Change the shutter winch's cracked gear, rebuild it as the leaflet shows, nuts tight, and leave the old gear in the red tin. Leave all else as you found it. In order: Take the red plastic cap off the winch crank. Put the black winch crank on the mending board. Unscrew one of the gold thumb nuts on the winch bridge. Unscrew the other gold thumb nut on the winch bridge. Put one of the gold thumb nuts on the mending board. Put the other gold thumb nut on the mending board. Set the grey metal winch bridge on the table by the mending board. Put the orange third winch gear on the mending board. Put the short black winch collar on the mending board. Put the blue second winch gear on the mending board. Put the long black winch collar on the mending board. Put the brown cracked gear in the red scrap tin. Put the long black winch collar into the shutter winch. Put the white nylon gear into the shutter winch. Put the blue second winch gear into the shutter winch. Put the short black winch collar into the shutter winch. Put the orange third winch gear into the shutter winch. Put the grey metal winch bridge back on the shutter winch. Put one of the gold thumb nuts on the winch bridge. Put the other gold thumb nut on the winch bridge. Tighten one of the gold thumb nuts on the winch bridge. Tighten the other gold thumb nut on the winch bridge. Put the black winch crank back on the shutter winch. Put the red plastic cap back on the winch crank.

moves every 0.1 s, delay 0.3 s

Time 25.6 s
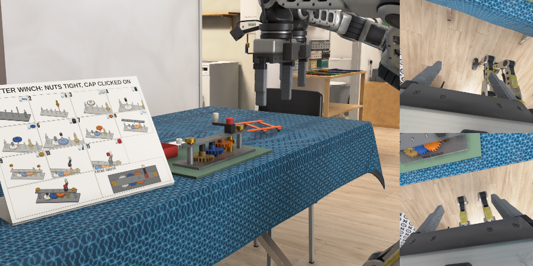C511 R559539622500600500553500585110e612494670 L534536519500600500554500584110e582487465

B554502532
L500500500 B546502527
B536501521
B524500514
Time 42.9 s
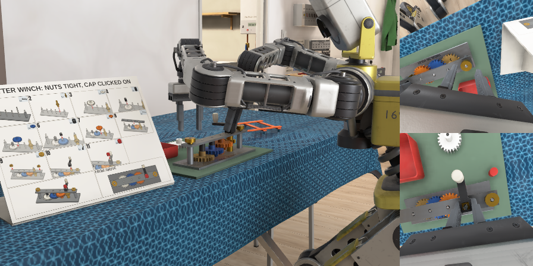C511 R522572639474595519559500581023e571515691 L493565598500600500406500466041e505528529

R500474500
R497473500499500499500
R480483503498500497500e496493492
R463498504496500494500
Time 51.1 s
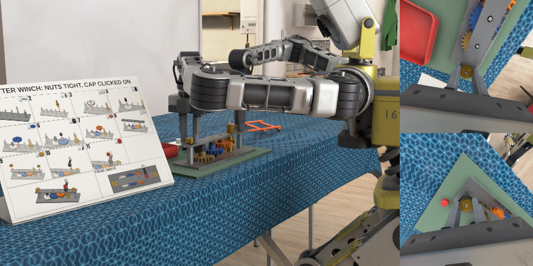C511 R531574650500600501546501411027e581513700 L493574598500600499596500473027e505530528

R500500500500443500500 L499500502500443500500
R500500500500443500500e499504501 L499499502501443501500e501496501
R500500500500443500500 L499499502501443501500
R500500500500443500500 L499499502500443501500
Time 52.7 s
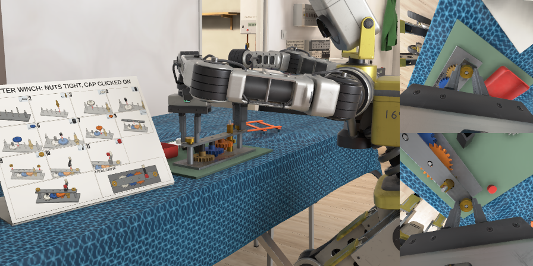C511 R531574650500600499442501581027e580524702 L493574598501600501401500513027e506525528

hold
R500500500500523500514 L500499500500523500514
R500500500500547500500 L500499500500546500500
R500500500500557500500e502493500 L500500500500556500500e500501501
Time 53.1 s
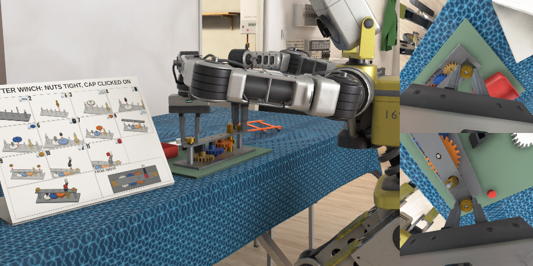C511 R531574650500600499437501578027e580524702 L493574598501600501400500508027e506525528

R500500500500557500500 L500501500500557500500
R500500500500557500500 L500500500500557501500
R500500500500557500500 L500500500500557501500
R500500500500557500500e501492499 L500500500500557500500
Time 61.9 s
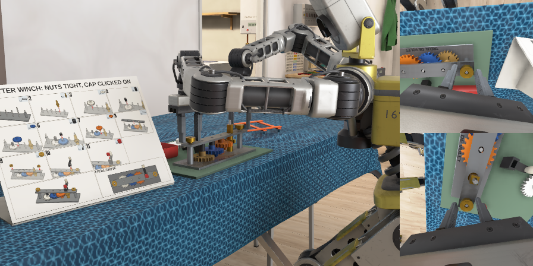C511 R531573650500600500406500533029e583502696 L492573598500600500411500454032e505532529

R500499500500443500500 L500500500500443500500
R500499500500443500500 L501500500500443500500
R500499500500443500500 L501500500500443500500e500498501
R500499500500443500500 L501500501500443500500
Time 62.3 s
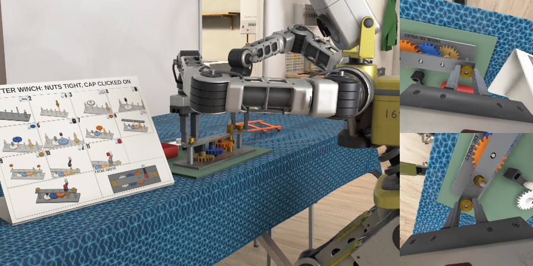C511 R531573650500600500404500473028e583505698 L492573598500600500454500411028e505531528

R500499500500443500500 L501500501500443500500
R500499500500443500500 L501500501500443500500e500496501
R500499500500443500500 L500500501501443500500
R500499500500443500500 L500500501501443500500
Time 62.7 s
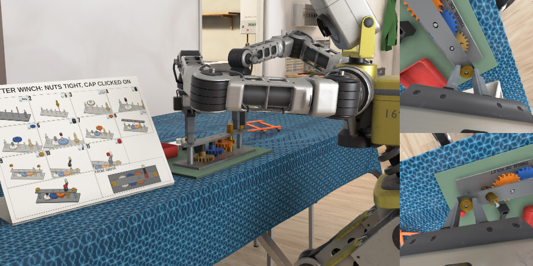C511 R531573650500600500455500411028e582510699 L492573598499600500535500406027e505531528

R500499500500443500500e500506501 L500500501501443500500e500497500
R500499500500443500500 L500500501500443500500
R500499500500443500500 L500500501500443500500
R500499500500443500500 L500500501501443500500
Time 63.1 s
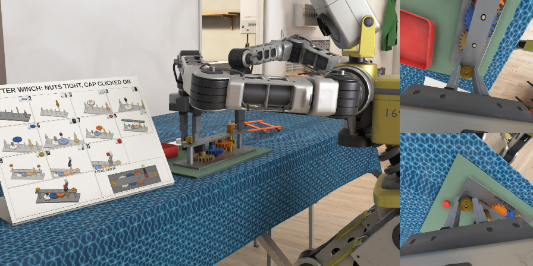C511 R531573650500600500536500407028e581513700 L493573598500600500593500463027e505530528

R500499500500443500500 L500500501501443500500e500497501
R500499500500443500500 L500500501500443500500
R500499500500443500500e500504501 L499500501500443500500
R500499500500443500500 L499500501500443500500e501495499
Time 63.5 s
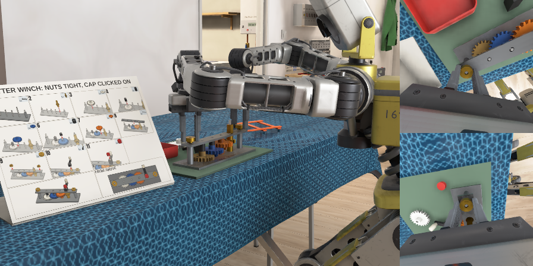C511 R531573650500600500594500465028e581517701 L493573598500600499590500544027e505529528

R500499500500443500500 L499500501500442501500
R500499500500443500500 L499500501500442501500
R500499500500443500500e499505501 L499500501500443501500
R500499500500443500500 L499500501500443500500
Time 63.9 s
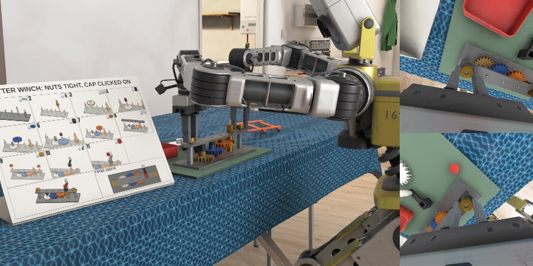C511 R531573650500600500589500546028e581519702 L493573598501600499527500596027e506527528

R500499500500442500500 L499500501500443500500
R500499500500443500500 L499500501500443500500e501495499
R500499500500443500500e499503500 L499500501500443500500
R500499500500443500500 L499500501500443501500
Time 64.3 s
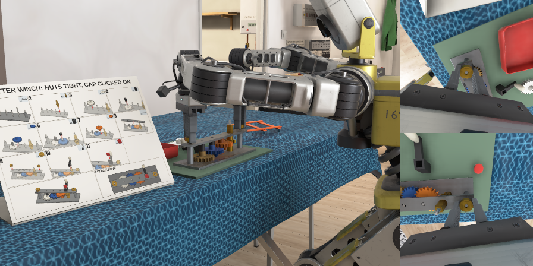C511 R531573650500600500525500597028e580522702 L493573598501600500447501585027e506527528

R500499500500447500500 L499500500500447501500
R500499500500466500500 L499500500500466500500
R500499500500487500500 L500500500500487500500
hold
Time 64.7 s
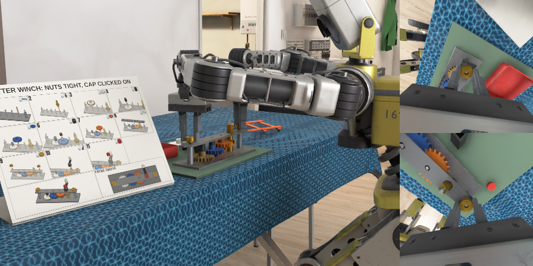C511 R531573650500600500447500585028e580524702 L493573598500600500402500519027e506525528

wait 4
R500498499
hold
hold
R500498499500523500513 L500500500500523500514
R500498499500546500500e501492499 L500500500500546500500
R500499500500556500500 L500500500500556500500
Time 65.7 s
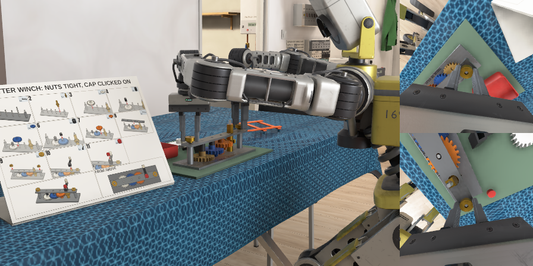C511 R531573650500600500438500578028e580525702 L493573598501600500400501508027e506525528

R500501501500557500500 L500500500500557500500e500501500
R500501501500557500500 L500500500500557500500
R500500500500557500500 L500499500500557500500
R500500500500557500500e502493500 L500500500500557500500
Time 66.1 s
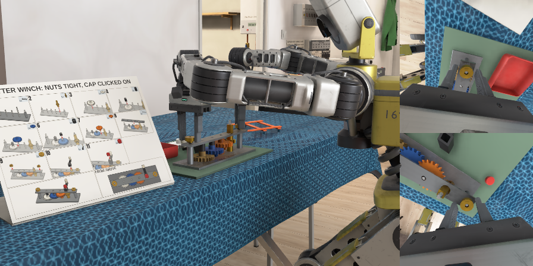C511 R531573650500600500507500600041e580522702 L493573598501600500432501573041e506526528

R500500500500557500500 L500500500500557500500
R501500500500557500500 L500500500500557500500e500500500
R500500500500557500500 L500501500500557500500
R500500500500557500500e502491499 L500500500500557500500
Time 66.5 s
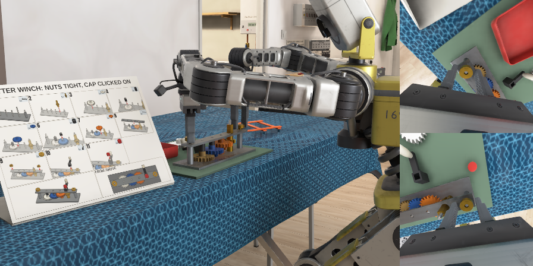C511 R531573650499600500579500562041e580520702 L493573598500600500509500600041e506528528

R500500500500557500500 L500500500500557500500
R500500500500557500500 L499500500500557500500
R500500500500557500500 L500500500500557500500
R500500500500557500500e502491498 L500500500500557500500e500500500
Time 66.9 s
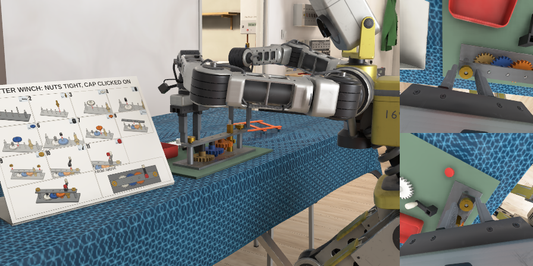C511 R531573650500600501598500483041e581516701 L493573598500600500580500560041e506528528

R500500500500557501500 L500500500500557500500
R500500500500557501500 L500499500500557500500
R500500500500557500500 L500500500500557500500
R500500500500557500500e501490497 L500500501500557501500e500500500
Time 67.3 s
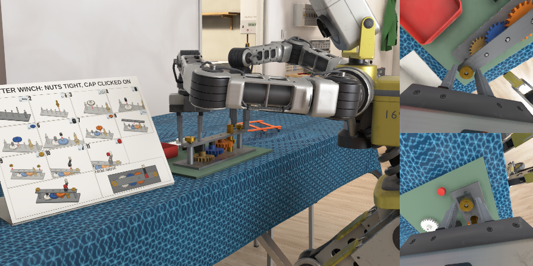C511 R531573650500600500553500415041e581513700 L492573598500600500598500481041e505529528

R500499500500557500500 L500500500500557501500
R500499500500556500500 L500500500500557500500
R500500500500556500500 L500501500500556500500
R500500500500557500500e502489496 L500500500500557500500e500500500
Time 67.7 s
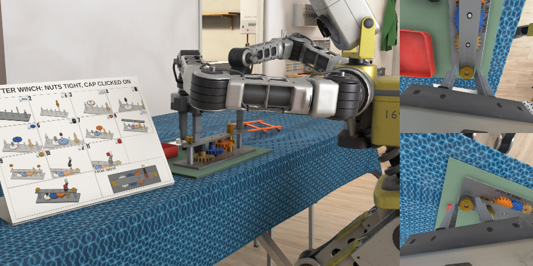C511 R531573650500600500472500404041e582510699 L493573598499600500551500414041e505530528

R501500500500557500500 L500500500500557500500
R500500500500557500500 L500500500500557500500
R500500500500557500500 L500500500500557500500
R500500500500557500500e502488494 L500500500500557500500e500500500
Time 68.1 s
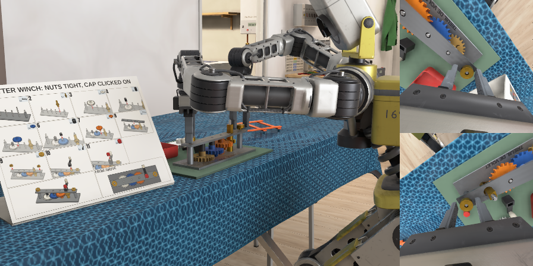C511 R531572650500600500410500456041e583506698 L492573598500600500471500404041e505531528

R500500500500549500460 L500500500500549500460
R500500500500510500500 L500500500500510500500
R500500500500469500500 L500499500500469500500
R500500500500448500500 L500499500500448500500
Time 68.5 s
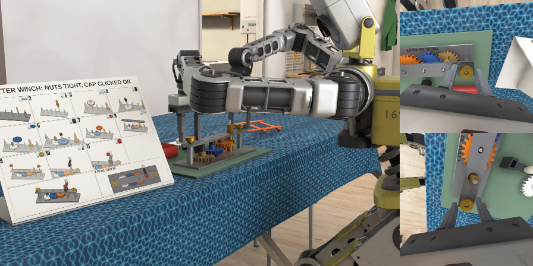C511 R531573650500600500406500533041e584501696 L492573598500600500411500454027e505532529

R500500500500443500500 L500499500500443500500e500497500
R500500500500442500500 L500499500500443500500
R500500500500443500500 L500499501500443500500
R500500500500443499500 L501499501500443500500e501496499
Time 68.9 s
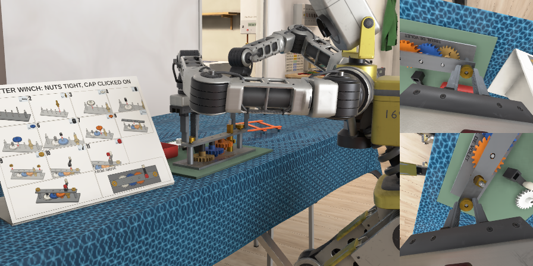C511 R531573650500600500404500473029e583505698 L492573598500600500454500411027e505532529

R500500500500443500500e499508501 L501499501500443500500
R500500500500443500500 L501499501500443500500
R500500500500443500500 L501499501500443500500
R500500500500443500500 L500499501500443500500
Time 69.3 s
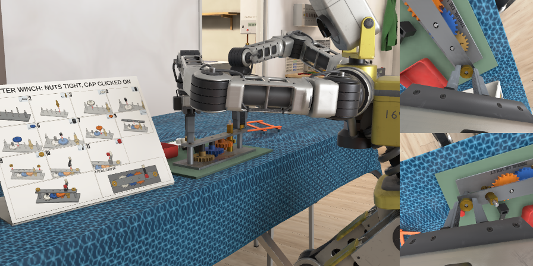C511 R531573650500600500455500410029e582510699 L492573598500600500535500406027e505530528

R500500500500443500500 L500499501500443500500
R500500500500443500500e498506501 L500499502500443500500
R500500500500443500500 L500499502500443500500
R500500500500443500500 L500499502500443500500e500496501
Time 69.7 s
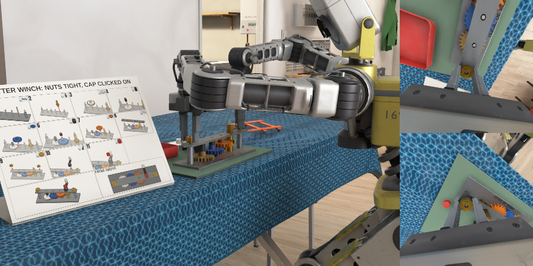C511 R531572650500600500537500407029e582513701 L492573598500600500593500463027e505530528

R500500500500443500500 L500499502500443500500
R500500500500443500500 L500499502500443500500
R500500500500443500500 L499499502500443500500e501495499
R500500499500443500500e500505501 L499499501500443501500
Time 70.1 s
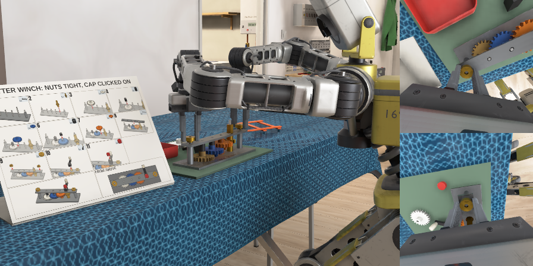C511 R531572650500600500594500465029e581516701 L493573598500600499590500544027e505529528

R500500499500443500500 L499499501500443501500
R500500499500443500500 L499499501500443501500
R500500500500443500500 L499499501500442501500
R500500500500443500500e499504501 L499499501500442501500e501495500
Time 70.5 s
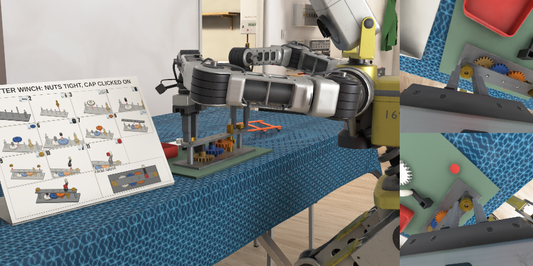C511 R531572650500600500589500546029e581519702 L493573598501600499528500596027e506527528

R500500500500443500500 L499499501500443501500
R500500500500443500500 L499499501500443500500
R500500500500443500500 L499499500500443500500
R500500500500443500500 L499499500500443501500e501495499
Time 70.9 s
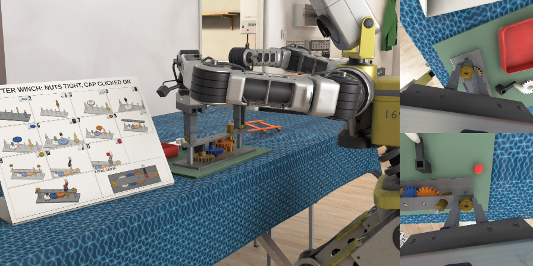C511 R531572650500600500526500597029e580522702 L493573598501600500447500585027e506526528

R500500500500447500500 L499499500500447500500
R500500500500466500500 L499499500500466500500
R500500500500487500500
L500499500500498500500
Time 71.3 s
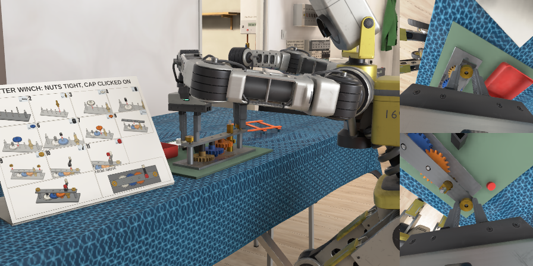C511 R531572650500600500447500585029e580525702 L493573598501600500402501519027e506525528

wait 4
R500501500 L500498500
hold
hold
R500501500500523500512e502493500 L500498500500523500514
R500501500500546500500 L500498500500546500500
R500501500500556500500 L500499500500556500500e500500500
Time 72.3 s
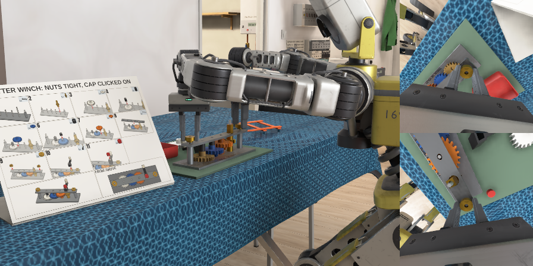C511 R531572650500600500438500578029e579525702 L493573598500600500400500508027e506525528

R500500500500557500500 L500501500500557500500
R500499500500557500500 L500501500500557500500
R500500500500557500500 L500501500500557500500
R500500500500557500500 L500500500500557501500e500500500
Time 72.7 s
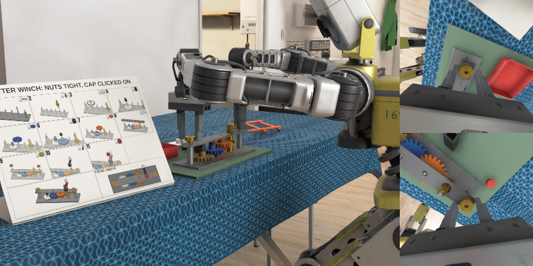C511 R531573650500600500496500600041e580522702 L492572598501600500425500566041e506526528

R500500499500557500500 L500500500500557501500
R500500500500557500500e502491499 L500500500499557500500
R500500500500557500500 L500500500499557500500
R500499500500557500500 L500500500500557500500
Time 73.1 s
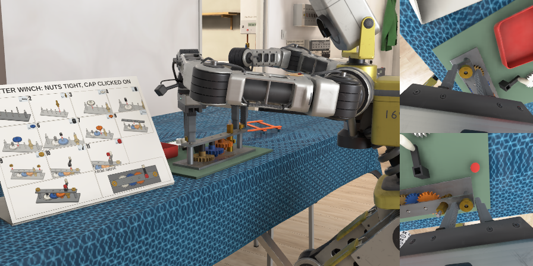C511 R531573650500600500572500570041e580520702 L493572598500600500499500600041e506527528

R500500500500557500500 L500500499500557500500
R500500500500557500500 L500500500500557500500e500501500
R500500500500557500500e502490498 L500500500500557500500
R500500500500557500500 L500500500500557500500
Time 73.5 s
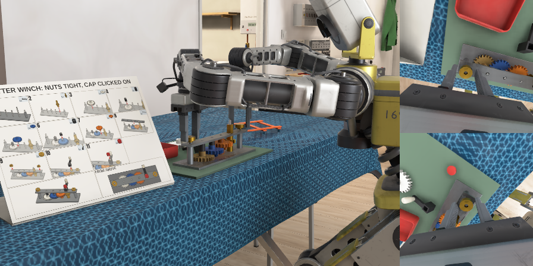C511 R531572650500600500600500493041e581517701 L492572598500600500573500568041e505529528

R500500500500557500500 L500500500500557500500
R500500500500557500500 L500500500500557500500
R500499500501557500500 L500500500500557500500e500500500
R500500500501557500500 L500500500500557501500
